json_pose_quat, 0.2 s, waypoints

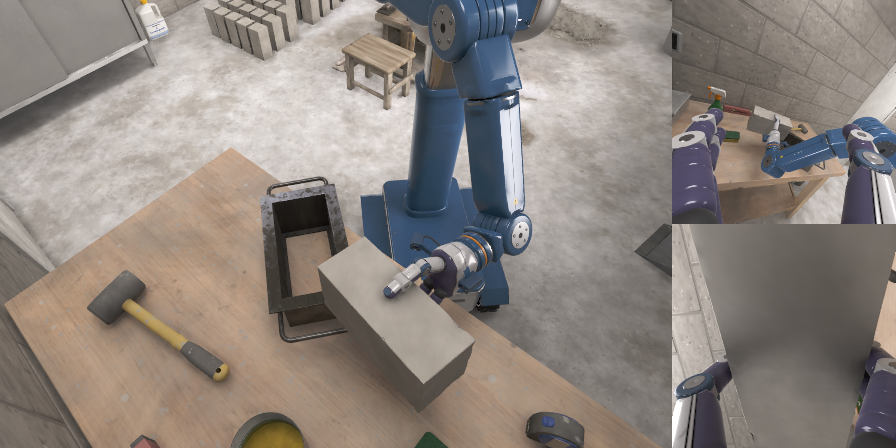R 730 -258 212, 57 -81 9, 12 -3 -99, 97, tips 0 -47 147, 12 67 143, -12 68 143. L 589 136 462, 39 -92 -7, -85 -39 36, 126, tips 0 75 145, 12 -74 147, -12 -74 147. Camera 990 -308 760, -60 -4 -80, 3 100 -7
{"right": {"position": [0.730, -0.258, 0.212], "rotation": [0.250, -0.178, 0.651, -0.695], "gripper": 0.097, "thumb": [0.000, -0.047, 0.147], "index": [0.012, 0.067, 0.143], "middle": [-0.012, 0.068, 0.143]}, "left": {"position": [0.589, 0.136, 0.462], "rotation": [0.474, 0.674, -0.284, 0.490], "gripper": 0.126, "thumb": [0.000, 0.075, 0.145], "index": [0.012, -0.074, 0.147], "middle": [-0.012, -0.074, 0.147]}}

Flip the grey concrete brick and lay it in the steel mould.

{"right": {"position": [0.705, -0.270, 0.226], "rotation": [0.201, -0.122, 0.667, -0.707], "gripper": 0.082, "thumb": [0.000, -0.034, 0.147], "index": [0.012, 0.032, 0.146], "middle": [-0.012, 0.033, 0.146]}, "left": {"position": [0.589, 0.136, 0.463]}}
